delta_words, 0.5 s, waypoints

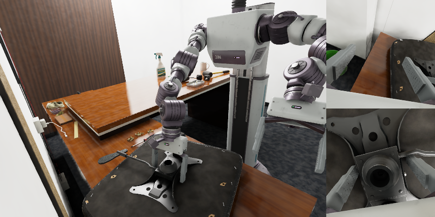R -26 453 489, -15 96 -23, -85 -1 52, 104. L 243 270 315, -50 60 -62, -78 0 63, 104. Camera 440, -4 39 92, 100 10 0

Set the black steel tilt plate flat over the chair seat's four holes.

R right 13 up 131 away 39 tipnear 19 ccw 2 tipleft 11 L up 1 tipaway 0
